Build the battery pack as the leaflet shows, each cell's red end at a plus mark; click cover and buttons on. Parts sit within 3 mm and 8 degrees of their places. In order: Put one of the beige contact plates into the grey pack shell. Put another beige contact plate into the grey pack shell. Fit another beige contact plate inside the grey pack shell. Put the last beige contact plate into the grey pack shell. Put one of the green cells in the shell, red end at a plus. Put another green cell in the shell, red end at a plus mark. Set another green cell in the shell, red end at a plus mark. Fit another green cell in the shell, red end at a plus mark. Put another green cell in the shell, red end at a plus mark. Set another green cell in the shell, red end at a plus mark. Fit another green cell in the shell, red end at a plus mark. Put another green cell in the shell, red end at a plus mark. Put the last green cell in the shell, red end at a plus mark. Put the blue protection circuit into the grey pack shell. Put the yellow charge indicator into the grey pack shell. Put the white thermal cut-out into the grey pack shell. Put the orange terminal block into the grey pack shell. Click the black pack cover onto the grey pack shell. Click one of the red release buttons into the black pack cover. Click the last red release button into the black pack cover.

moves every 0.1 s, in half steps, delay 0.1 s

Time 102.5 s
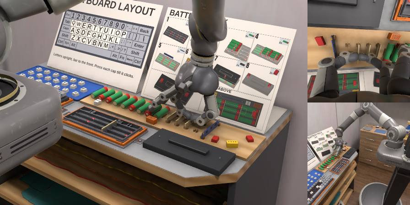C525 R528638514490599507418488556000t500488657i530612667m500508659r470612667e515505437

R490480496i500493504r500493504
R478474490i500492504r500492504
R454478479498500498500
R423488464496500496500i500494503r500494503
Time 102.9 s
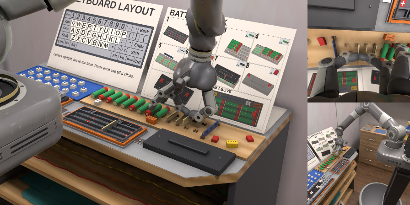C525 R525634513491599507418488556000t500488657i530603672m500508659r470603672e513499436

R401498456494500494500
R397500454496500494500
R397500454496500494500
R397498454494500494500
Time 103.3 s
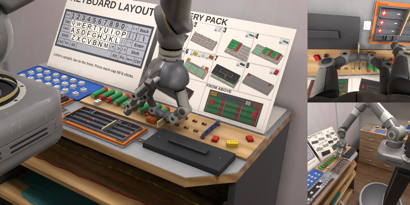C525 R504633503495600504418494556000t500488657i530598675m500508659r470598675e502486439

R411500460
R441500473496500498500
R470500485
hold
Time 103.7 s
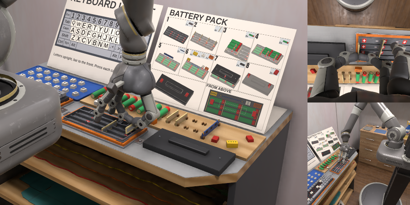C525 R487633496498600501417498556000t500488657i530598675m500508659r470598675e493480444

hold
hold
R500508502508498504500
R498516502516498508500
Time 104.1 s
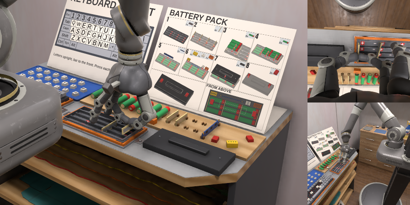C525 R486633496498600502417497556000t500488657i530598675m500508659r470598675e494480443

R500516500
R502510500
R500504498
R500502494
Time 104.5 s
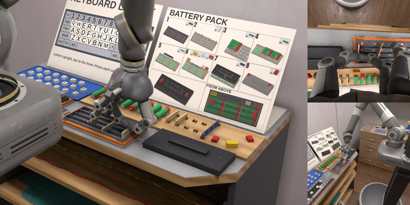C525 R486636496495600508417491555000t500488657i530598675m500508659r470598675e496481442

R502504496500500502500
R500508500498500504500
R500510502498500506500
R502508502500500506500
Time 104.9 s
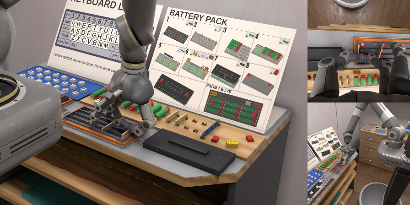C525 R486638496493599507417490555000t500488657i530598675m500508659r470598675e499484441

R502504500500500504500
hold
hold
hold
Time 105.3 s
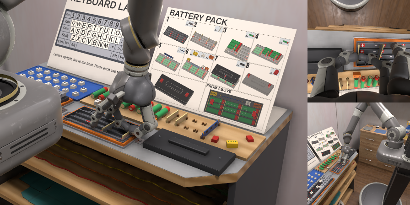C525 R486638496490599507418488555000t500488657i530598675m500508659r470598675e501485440

Ri500499500m500498499r500499500
Rt500501500m500499500
Rt500499500i500501500m500501500r500501500
Rt500497500i500501500m500502500r500501500
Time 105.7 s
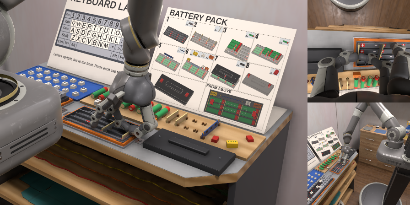C525 R486638496490599507418488555000t500488657i530597675m500508660r470597675e501485440

Ri500509495m500504500r500509495
Ri500516490m500504500r500516490
Ri500516490r500516490
Ri500515490r500515490
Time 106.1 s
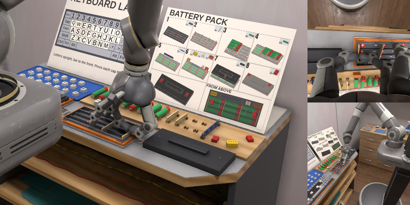C525 R486638496490599507418488555003t500486657i530608669m500512659r470608669e501485440

Ri500511492r500511492
R500492500i500509493r500509493
R502484502i500506495r500506495
R512474508
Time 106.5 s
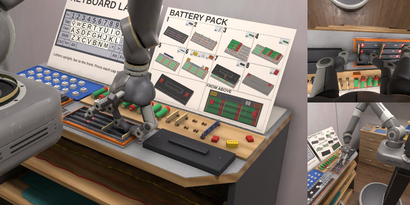C525 R487637496490599507418488555004t500486657i530622659m500513660r470622659e500484439

R526470517
R555480535i500501499r500501499e528518477
R577494548
R587502554
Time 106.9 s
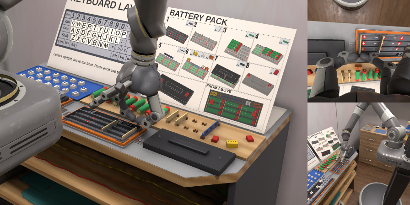C525 R495632501490599507418488555004t500486657i530624657m500513660r470624657e505487435

R587500556
R585500556
R583500554500502500500
R563500541
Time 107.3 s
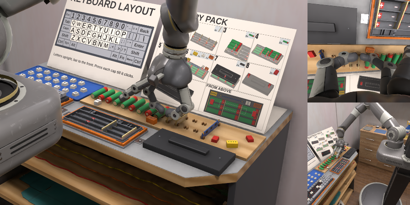C525 R515633513490599507418488555004t500486657i530624657m500513660r470624657e511498437

R537500525
R514500512
hold
hold
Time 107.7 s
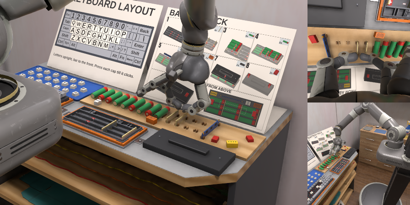C525 R522633518489599507418487556004t500486657i530624657m500513660r470624657e512501439

hold
R500510500
R500522500
R500526500
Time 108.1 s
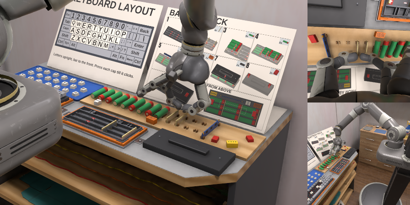C525 R522634518490599507418488556004t500486657i530624657m500513660r470624657e512503440

R502522498
R500516498
R500510500
R500506500
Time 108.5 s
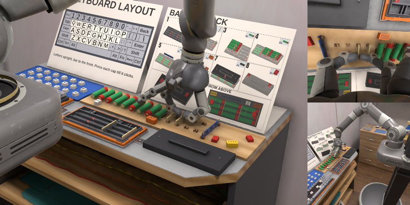C525 R522639518490599507418488556004t500486657i530624657m500513660r470624657e513505441

hold
hold
hold
Rt500504501m500496501
hold
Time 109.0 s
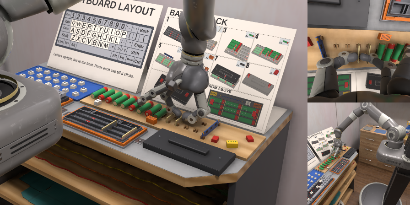C525 R522639518490599507418488556003t500486657i530624657m500512660r470624657e513505441

Rt500504500m500495500
Rt500500499m500499499
Rt500501498i500497503m500496497r500497503
Rt500502498i500493506m500495497r500493506
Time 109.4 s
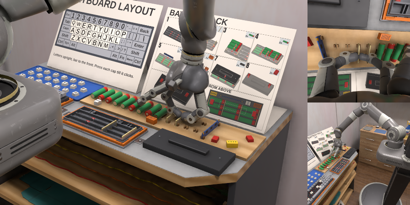C525 R522639518490599507418488556000t500488658i530624657m500510660r470624657e513505441

Ri500493506m500496498r500493506
Ri500492506r500492506
R500500500i500492506r500492506
R500496500i500492506r500492506
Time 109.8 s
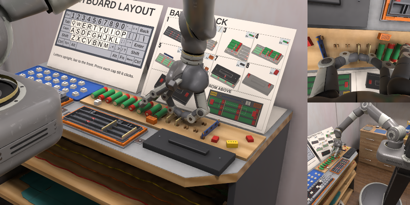C525 R522639518490599507418488556000t500488657i530615665m500508659r470615665e513505441

R500490500t500503499i500492505m500497499r500492505
R500486500i500492505r500492505
R490480500i500492505r500492505
R474474499500500498500i500492505m500496498r500492505
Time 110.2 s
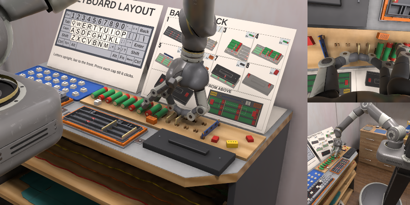C525 R521636518490599507418488556000t500489657i530606671m500508660r470606671e512503440

R442478497498500498500
R404488494496500496500e466462519
R380498495496500496500e455460531
R374500493496500496500e445458539
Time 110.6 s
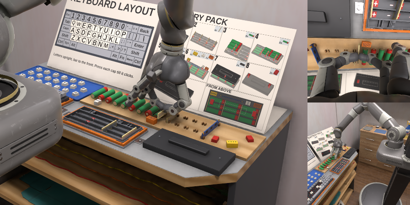C525 R503633517493600505418491556000t500489658i530600674m500508660r470600674e505494444

R374500493496500496500e439462543
R376500493498498494500e435466543
R376500493498498494500e431472545
R374500493496500496500e427476546
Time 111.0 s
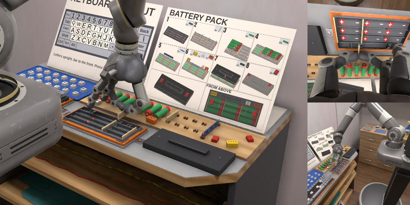C525 R475633516497600503417495556000t500489658i530600674m500508660r470600674e491487454

R394500492496500498500
R430500496498500498500
R462500497
hold
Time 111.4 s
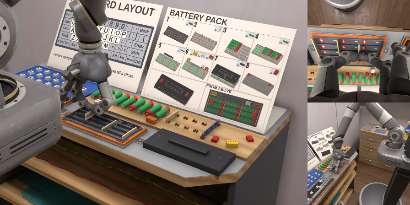C525 R458633515499600502417498556000t500489658i530600674m500508660r470600674e480484461

hold
hold
hold
R500506500504498502500
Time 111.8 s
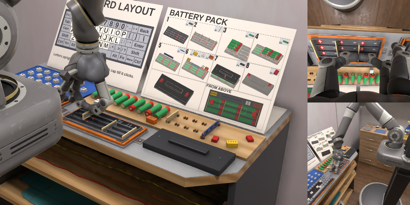C525 R458633515498600502417498556000t500489658i530600674m500508660r470600674e480484460

R500514500508498502500
R500514498506500502500
R500510498
R498506498
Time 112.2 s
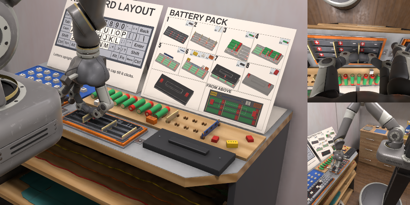C525 R458636515497600505417495556000t500489658i530600674m500508660r470600674e480485461

R498502496
R498504496
R500508500498500502500
R500510502496500504500
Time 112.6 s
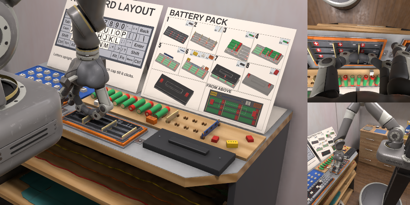C525 R458637515497600505417495556000t500489657i530600674m500508660r470600674e481486461

R502508502496500502500
R502504502498500502500
R500502500
hold
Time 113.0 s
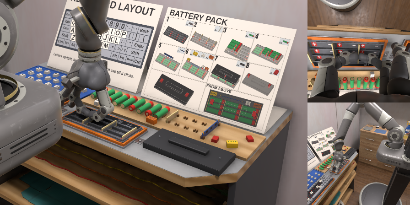C525 R458638515495600503417494556000t500489658i530600674m500508660r470600674e483488462

hold
Rt500502499m500498499
Rt500501500m500499500
Rt500498500m500502500
Rt500497500m500503500
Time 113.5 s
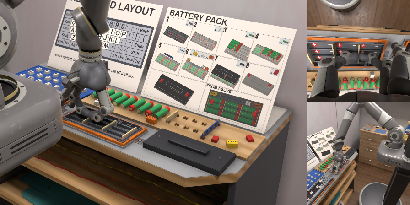C525 R458639515495600503417494556000t500489658i530600674m500509660r470600674e483488462

Ri500506497m500504500r500506497
Rt500497500i500515491r500515491
Ri500518487r500518487
Ri500515489r500515489
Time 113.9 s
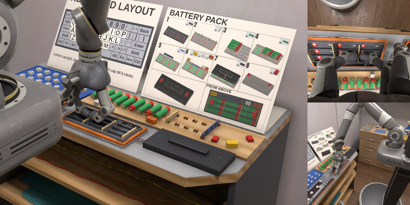C525 R458638515495600503417494556004t500486658i530613667m500512660r470613667e483488462

R500496500i500509492r500509492
R500488500i500508493r500508493
R508478500i500509492r500509492
R524470503i500509492r500507494
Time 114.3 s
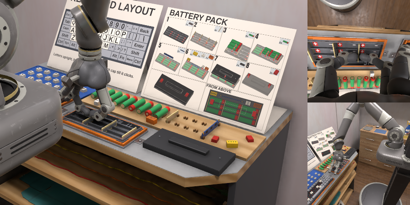C525 R458636515495600503417494556004t500485657i530619662m500512660r470618662e483486460

R552474509
R586486512502500502500i500504496r500505496
R608498514502500504500r500503497
R614502516502500504500i500502498
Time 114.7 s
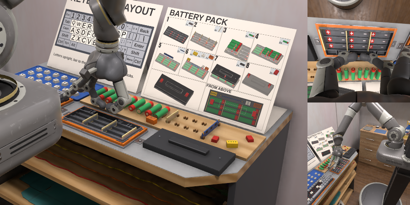C525 R475632517494600504417493556004t500485657i530622659m500512660r470624658e492487453

R614502516502502504500i500502498
R612500516i500503497
R612500516502500502500i500504496
R612500516504500502500
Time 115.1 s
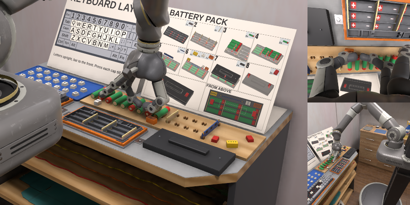C525 R500632520491599505418490556004t500485657i530621660m500512660r470625657e504495446

R596500512
R566500509502500502500
R532500505
R512500502
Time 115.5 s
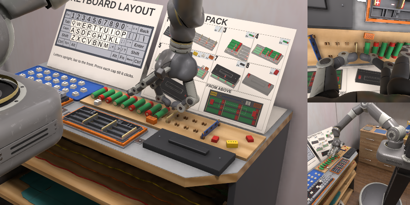C525 R516633522489599507418487555004t500485657i530621660m500512660r470625657e510501442

R502500500
hold
hold
R498510500
R498522500500502500500e506516504
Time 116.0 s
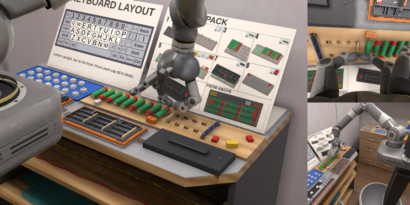C525 R516633522490599507418488555004t500485657i530621660m500512660r470625657e510501443

R500526502e506520508
R500524502e504516506
R498518500e502510504
R500510500e502506502
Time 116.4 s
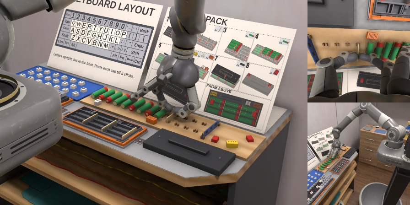C525 R516638522489599507418487556004t500485657i530621660m500512660r470625657e511505444

Re500500500
hold
hold
Rt500504500i500503497m500496500
Rt500505500m500495500
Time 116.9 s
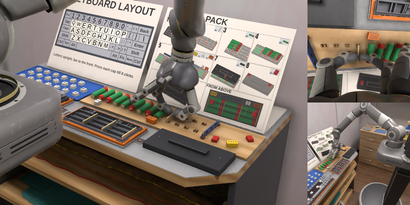C525 R516639522490599507418487556004t500485657i530621660m500512660r470625657e511505444

hold
Rt500501500m500499500
Rt500500499i500503497m500497498r500498502
R500502500t500501498i500499500m500496497r500493506
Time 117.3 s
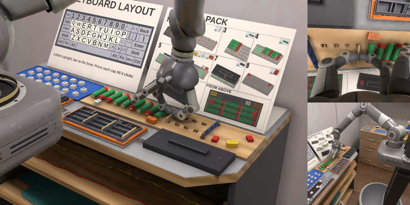C525 R516639522490599507418488556000t500488658i530620661m500510661r470625657e511505444

Ri500496503
Rt500503499i500496503m500496498r500492506
Ri500498502r500492506
R500498500r500492506
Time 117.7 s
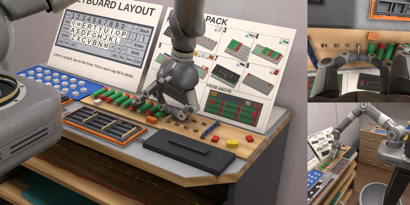C525 R516639522490599507418488556000t500488657i530612667m500508659r470617663e511505444

R500494500i500500499r500492505
R500488500i500498501r500492505
R498482500500502500500t500503498i500496502m500496498r500492505
R488476500500516498500i500492505r500492505
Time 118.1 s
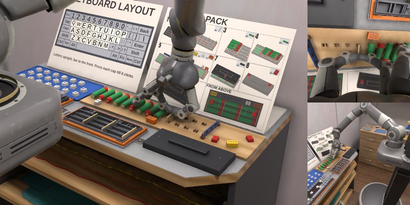C525 R516637522490599507418488556000t500488658i530611668m500508659r470607669e511504443

R474474501500532498500i500492505r500492504
R454484499498552500500i500492504e449448527
R440496499498570500500e417438554
R434498501498578498500i500496502r500498501e401440562
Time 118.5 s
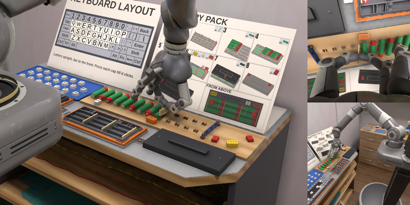C525 R509633522493599509439488579000t500489658i530602673m500508659r470599674e499492450

R434498501496580498500i500496502e405452554
R436498499496582500500
R434500501498584500500
R430500502496586500500
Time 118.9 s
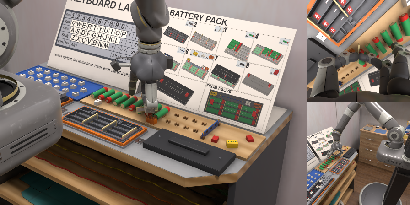C525 R494633523499600509497491600000t500489657i530598675m500508659r470597675e480484461

R424500502496590500500
R422500502496594500500
R420498504496600500500
R416500502498604502500
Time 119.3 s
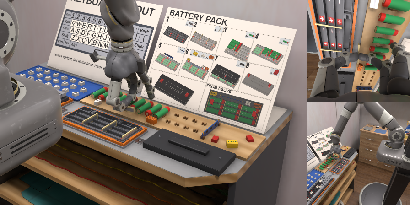C525 R478633524504600505563493577000t500489657i530597675m500508659r470597675e457481469

R414500502498604502500
R416500502498604502500
R416500502500606504500
R416502502500606504500
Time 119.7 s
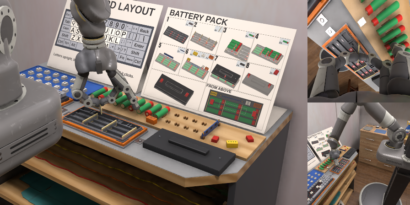C525 R459633524504600500600496508000t500489657i530597675m500508659r470597675e436481473

R422502502500596502500
R444500501500568502500
R468498501502540502500
R488500500
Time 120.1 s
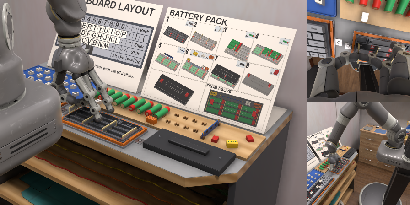C525 R445633525502600499585498448000t500489657i530597675m500508659r470597675e422483473

R498500500500504500500
hold
hold
R502508496500500492500
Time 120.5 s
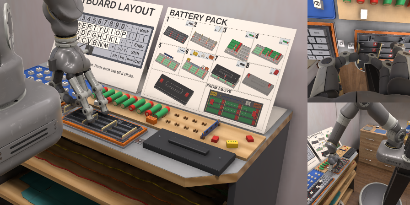C525 R444633525502600499583498444000t500489657i530597675m500508659r470597675e422483473

R502516496500500484500
R498516498
R500510500
R502506498
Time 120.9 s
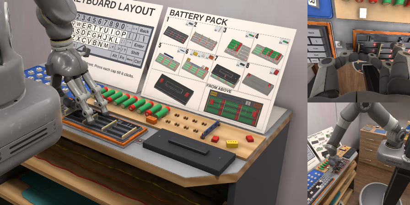C525 R444636524509600499582492444000t500489657i530597675m500508659r470597675e416486474

R496504498500500498500m500497499
R494506498498500498500
R498508500496500498500
R502510502494500498500
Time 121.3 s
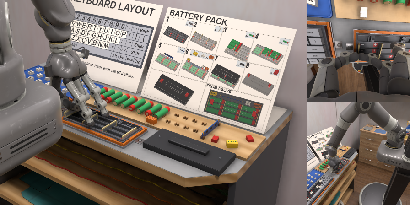C525 R443637524510599498582490444000t500489657i530597675m500508660r470597675e414487475

R502508502492500498500
Rm500495498
Rm500495497
hold
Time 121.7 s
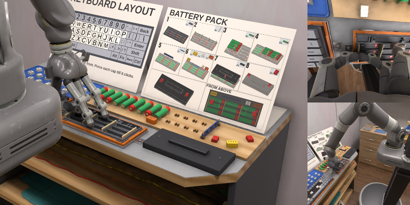C525 R444639524511599493582487444000t500489657i530597675m500508660r470597675e413490476

hold
Rt500502499i500508496m500497498r500508496
R500498500t500500501i500516491m500500499r500516491
R500492500t500495500i500516490m500505500r500516490
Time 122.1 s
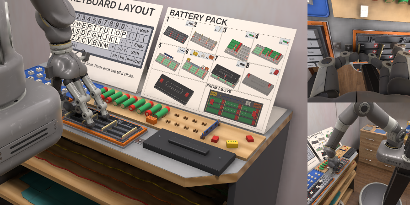C525 R444639524511599494582487444000t500489657i530601674m500508660r470601673e413490476

R500484502t500491501i500516489m500509501r500516489
R506474518500500498500i500513490m500508500r500513490
R517470540498500496500i500510492
R532480577496500496500i500506495r500506495
